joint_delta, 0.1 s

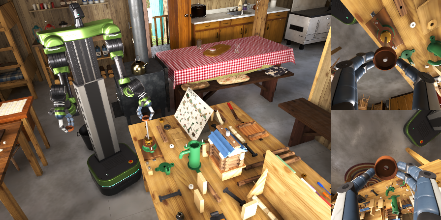R joints 18 21 126 -11 -108 -161, 522 -369 369, 8 9 -99, -75 67 0, 47, tips 0 -32 146, 12 33 147, -12 30 146. L joints -14 29 96 -23 -91 -139, 661 106 298, 7 -12 -99, 85 52 0, 48, tips 0 32 146, 12 -33 147, -12 -32 147. Torso joints 719. Base. Camera 1839 -537 1190, -70 48 -54, 60 80 -7

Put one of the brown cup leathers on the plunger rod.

R500500501500500500497t500502500i500498499m500499500 L531435522570594543486t500498500i500501500m500502500 B500500500
